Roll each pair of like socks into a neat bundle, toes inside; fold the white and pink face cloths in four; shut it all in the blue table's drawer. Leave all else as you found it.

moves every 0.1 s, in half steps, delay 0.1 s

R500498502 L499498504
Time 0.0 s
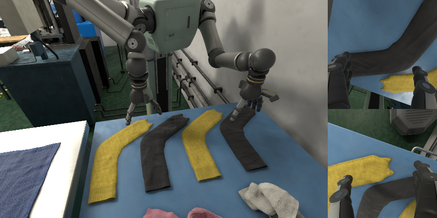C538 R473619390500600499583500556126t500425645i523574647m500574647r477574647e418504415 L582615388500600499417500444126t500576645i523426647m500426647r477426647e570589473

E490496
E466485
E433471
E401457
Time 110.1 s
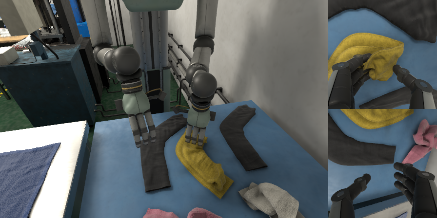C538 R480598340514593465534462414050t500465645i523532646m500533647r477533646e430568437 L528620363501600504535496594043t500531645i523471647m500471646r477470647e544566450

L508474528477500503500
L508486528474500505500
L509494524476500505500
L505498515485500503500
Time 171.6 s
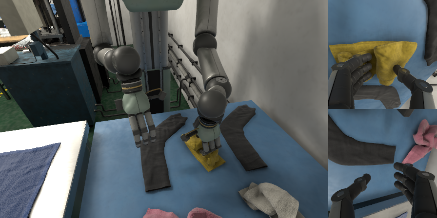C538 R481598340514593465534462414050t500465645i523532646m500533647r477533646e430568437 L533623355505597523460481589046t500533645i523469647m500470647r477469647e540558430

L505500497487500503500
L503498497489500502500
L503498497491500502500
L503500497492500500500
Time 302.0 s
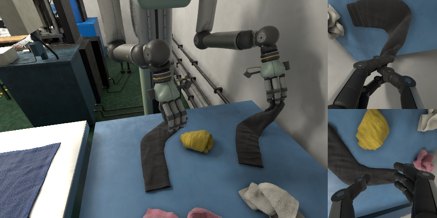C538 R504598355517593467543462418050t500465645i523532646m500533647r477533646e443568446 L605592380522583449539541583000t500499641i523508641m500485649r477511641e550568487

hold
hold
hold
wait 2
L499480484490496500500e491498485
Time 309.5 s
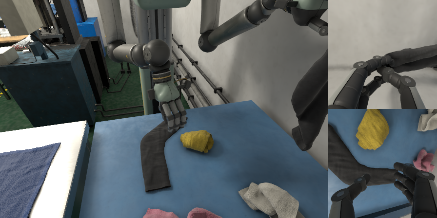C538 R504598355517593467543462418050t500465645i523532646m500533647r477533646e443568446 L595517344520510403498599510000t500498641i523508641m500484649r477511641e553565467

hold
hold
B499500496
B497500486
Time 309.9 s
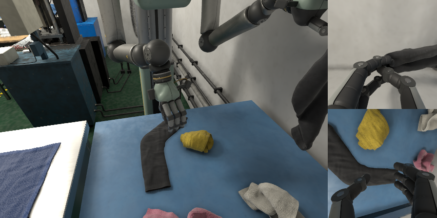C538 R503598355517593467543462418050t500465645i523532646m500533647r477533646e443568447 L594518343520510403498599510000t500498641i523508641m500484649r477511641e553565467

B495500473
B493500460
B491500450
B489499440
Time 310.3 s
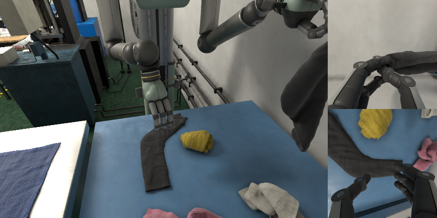C538 R487598357513593465533462413050t500465645i523532646m500533647r477533646e438568455 L577518336509510401499599510000t500498641i523508641m500484649r477511641e549565463

B488499433
B487500428
B486500424
B486500424
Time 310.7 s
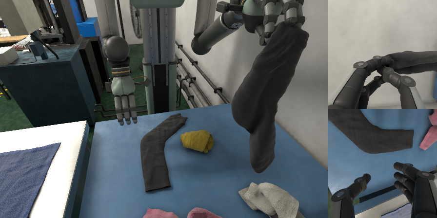C538 R457598367506593463514462408050t500465645i523532646m500533647r477533646e430568473 L540518326488510401501599510000t500498641i523508641m500484649r477511641e540565457

B486500426
B486500428
B488500436
B490500442
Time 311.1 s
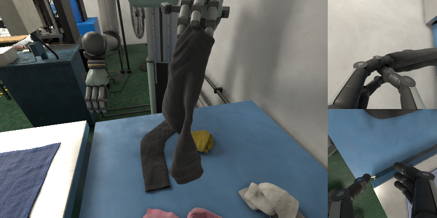C538 R430598383498593462494462408050t500465645i523532646m500533647r477533646e426568492 L502517326467510406504599510000t500498641i523508641m500484649r477511641e531565453

B492500452
B493500463
B495500476
B498500490
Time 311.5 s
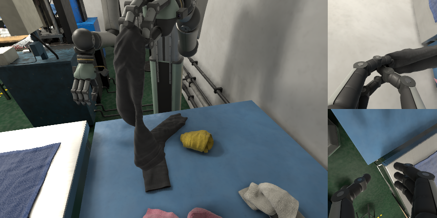C538 R417598393493593463483462409050t500465645i523532646m500533647r477533646e426568503 L482517329457510411505599509000t500498641i523508641m500484649r477511641e525565451

hold
hold
hold
hold
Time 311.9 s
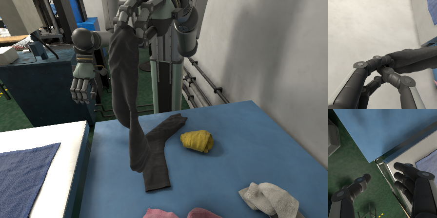C538 R417598393493593463483462409050t500465645i523532646m500533647r477533646e426568503 L482518328456510411505599509000t500498641i523508641m500484649r477511641e525565451

hold
hold
hold
hold
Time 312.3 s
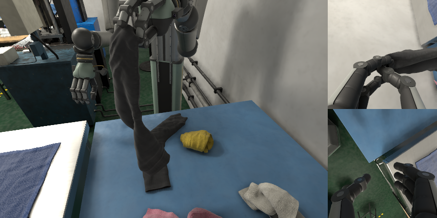C538 R417598394493593463483462409050t500465645i523532646m500533647r477533646e426568503 L482517329456510411505599509000t500498641i523508641m500484649r477511641e525565451

hold
hold
hold
hold
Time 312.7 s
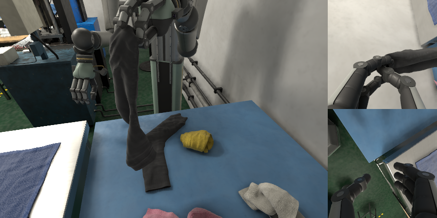C538 R417598394493593463483462409050t500465645i523532646m500533647r477533646e426568503 L482517329456510411505599509000t500498641i523508641m500484649r477511641e525565451

hold
hold
hold
hold
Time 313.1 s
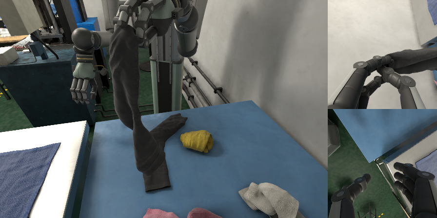C538 R417598394493593463483462409050t500465645i523532646m500533647r477533646e426568503 L482517329456510411505599509000t500498641i523508641m500484649r477511641e525565451

hold
hold
hold
hold
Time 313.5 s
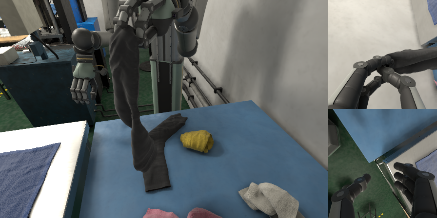C538 R417598394493593463483462409050t500465645i523532646m500533647r477533646e426568503 L482517329456510411505599509000t500498641i523508641m500484649r477511641e525565451

hold
hold
hold
hold
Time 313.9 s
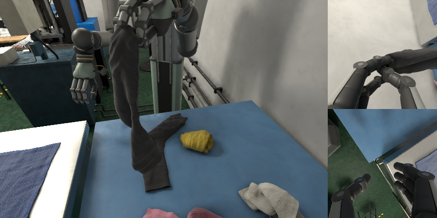C538 R417598394493593463483462409050t500465645i523532646m500533647r477533646e426568503 L482517329456510411505599509000t500498641i523508641m500484649r477511641e525565451

hold
hold
hold
hold
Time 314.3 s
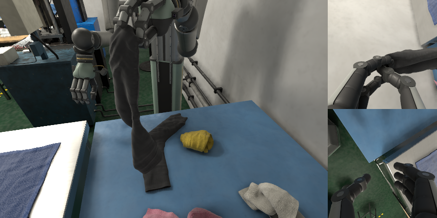C538 R417598394493593463483462409050t500465645i523532646m500533647r477533646e426568503 L482517329456510411505599509000t500498641i523508641m500484649r477511641e525565451

hold
hold
hold
hold
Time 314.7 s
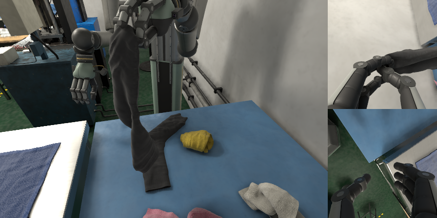C538 R417598394493593463483462409050t500465645i523532646m500533647r477533646e426568503 L482517329456510411505599509000t500498641i523508641m500484649r477511641e525565451

hold
hold
hold
hold
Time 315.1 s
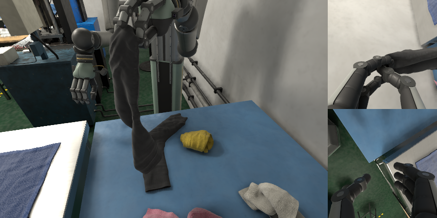C538 R417598394493593463483462409050t500465645i523532646m500533647r477533646e426568503 L482517329456510411505599509000t500498641i523508641m500484649r477511641e525565451

hold
hold
hold
hold
hold
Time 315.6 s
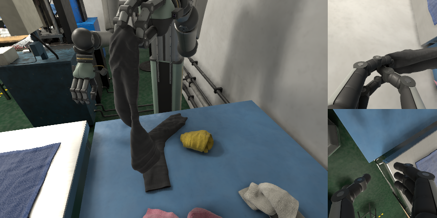C538 R417598394493593463483462409050t500465645i523532646m500533647r477533646e426568503 L482517329456510411505599509000t500498641i523508641m500484649r477511641e525565451

hold
hold
hold
hold
hold
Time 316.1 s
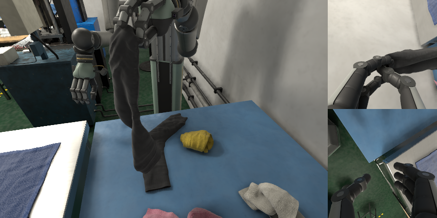C538 R417598394493593463483462409050t500465645i523532646m500533647r477533646e426568503 L482517329456510411505599509000t500498641i523508641m500484649r477511641e525565451

hold
hold
hold
hold
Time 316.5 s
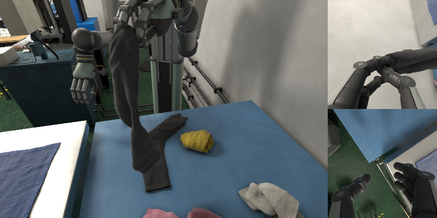C538 R417598394493593463483462409050t500465645i523532646m500533647r477533646e426568503 L482517329456510411505599509000t500498641i523508641m500484649r477511641e525565451

hold
hold
hold
hold
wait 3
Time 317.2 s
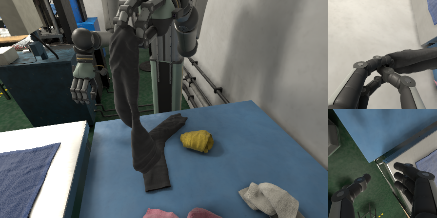C538 R417598394493593463483462409050t500465645i523532646m500533647r477533646e426568503 L482517329456510411505599509000t500498641i523508641m500484649r477511641e525565451

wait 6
L502510502502500500500
L502522502504502498500
L502526502506502498500
L500526502506502498500
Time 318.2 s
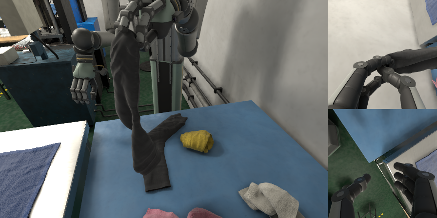C538 R417598394493593463483462409050t500465645i523532646m500533647r477533646e426568503 L482521328456513411505599511000t500498641i523508641m500484649r477511641e526565452

L500528504506502498500
L502528504506502498500
L502526502504502498500
L500526502504502498500
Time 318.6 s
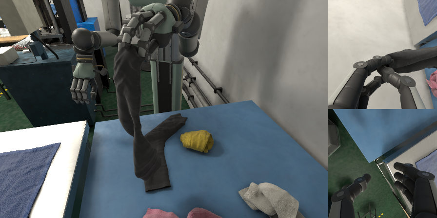C538 R417598394493593463483462409050t500465645i523532646m500533647r477533646e426568503 L482527329455517413507599516000t500498641i523508641m500484649r477511641e528565453

L502526502506502498500
L502526502506502498500
L502526502506502498500
L500526502506502498500
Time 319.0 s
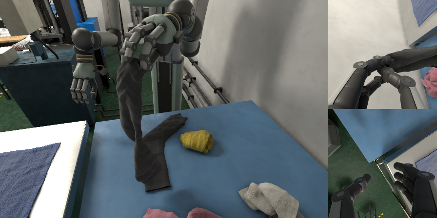C538 R417598394493593463483462409050t500465645i523532646m500533647r477533646e426568503 L482533328454521414509598519000t500498641i523508641m500484649r477511641e529566454

L500526506504500498500
L500524510504500498500
L500524514504500498500
L500522516504500498500
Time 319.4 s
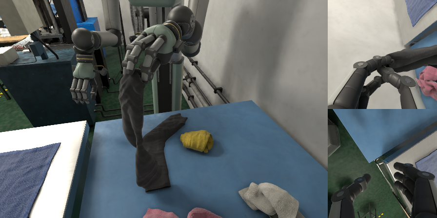C538 R417598394493593463483462409050t500465645i523532646m500533647r477533646e426568503 L482539329454525415510597523000t500498641i523508641m500484649r477511641e530566456

L500522518
L500522518502500498500
L500522516504500498500
L500522516504500498500
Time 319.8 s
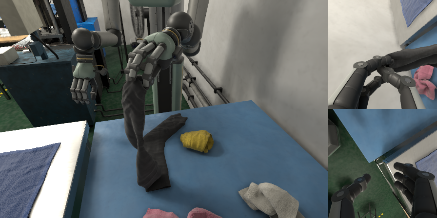C538 R417598394493593463483462409050t500465645i523532646m500533647r477533646e426568503 L482545333454528416512596525000t500498641i523508641m500484649r477511641e531567461

L500512510
hold
hold
hold
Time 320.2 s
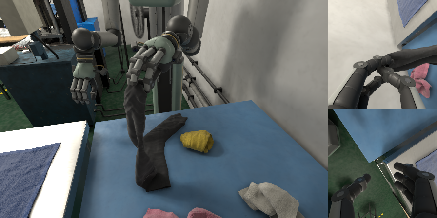C538 R417598394493593463483462409050t500465645i523532646m500533647r477533646e426568503 L482547334454529416512596527000t500498640i523508641m500484649r477511641e531567462

hold
hold
hold
hold
